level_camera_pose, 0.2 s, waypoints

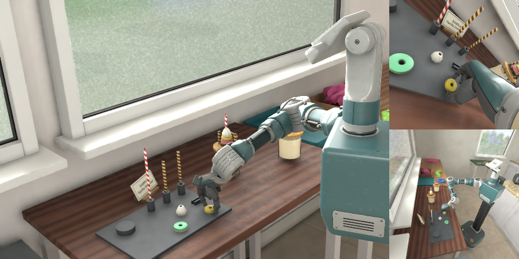R 0 790 1319, 7 100 5, -58 0 81, 25, tips 15 19 124, 15 75 125, 6 44 74, -9 41 66, -21 39 59. Base. Camera 816, -2 37 93, 100 6 0
R500698580507600505442500581025t500500500i500500500m500500500r500500500l500500500 B500500500

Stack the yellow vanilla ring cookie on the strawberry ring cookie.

R500698580507600505442500581020t500503500i500496500
